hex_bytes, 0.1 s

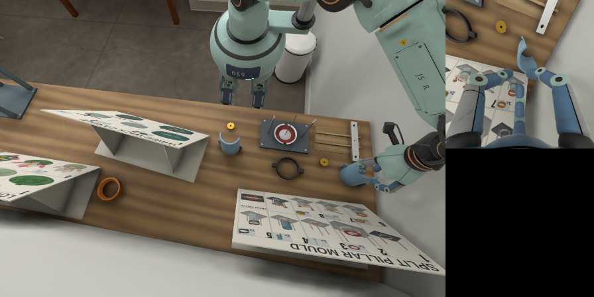R 386 578 124, 0 100 0, 93 1 -37, 27, tips 0 -22 146, 19 11 146, -19 11 146. Base. Camera 731, -5 94 34, 100 6 0

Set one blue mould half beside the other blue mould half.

80B7F38537FF7F27F2CF3800800800800800800800800800800800800
